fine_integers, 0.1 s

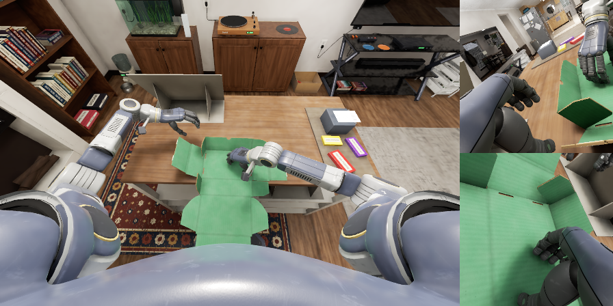R 386 -33 837, 0 0 -100, 61 79 0, 61, tips 15 8 124, 21 84 125, 4 84 125, -13 85 122, -28 87 109. L 524 179 939, 0 -48 -88, -25 85 -46, 60, tips 15 -9 125, 21 -84 125, 4 -85 126, -12 -85 122, -27 -84 111. Base. Head 0 60. Camera 72 1 1485, 51 0 -86, 0 -100 0
38649,-3345,83682,-10132,-29705,-61,6067,1525,843,12405,2096,8431,12504,416,8389,12458,-1258,8469,12199,-2764,8679,10935,52428,17950,93873,3733,-29653,7533,6008,1543,-925,12491,2062,-8395,12539,401,-8472,12578,-1245,-8496,12165,-2677,-8388,11062,0,0,0,10,10474

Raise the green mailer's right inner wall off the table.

38537,-3606,82771,-10118,-29683,125,5839,1541,1126,12444,2111,8435,12523,376,8317,12552,-1255,8401,12199,-2773,8751,10955,53311,13583,94000,6211,-30504,6733,5935,1539,-949,12445,2059,-8393,12541,362,-8496,12570,-1245,-8507,12163,-2811,-8762,10948,-2,6,3,38,10459
